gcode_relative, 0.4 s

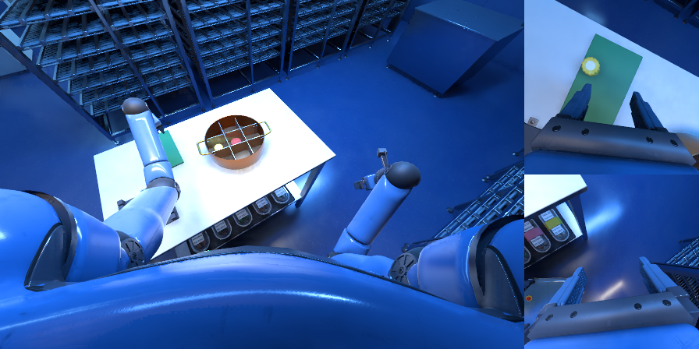R 424 -404 143, 37 -20 -91, 18 -94 29, 94. L 632 539 131, 27 32 -91, 77 -64 0, 70. Base. Camera 96 3 755, 49 3 -87, 5 -100 0

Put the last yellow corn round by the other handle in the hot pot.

T2 G91 G1 X-4.9 Y70.8 Z-24.0 A0.2 B0.3 C5.5 S70.0
